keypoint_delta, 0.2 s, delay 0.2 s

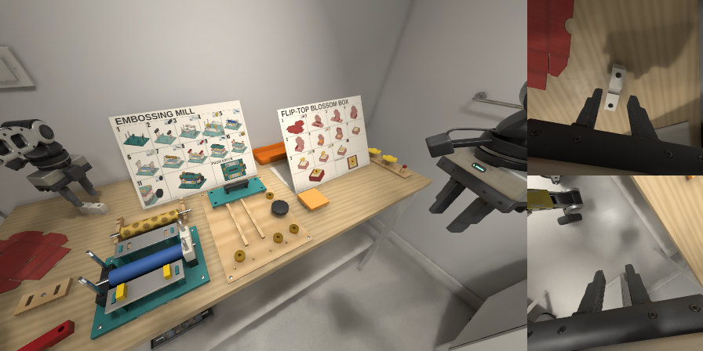R 329 248 206, 0 100 0, 0 0 100, 31. L -549 380 389, 0 100 0, 8 0 100, 38. Base. Head 0 37. Camera 440, 0 61 80, 100 0 0

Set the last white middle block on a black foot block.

R500500500 L500514499500501501500501501 E499500
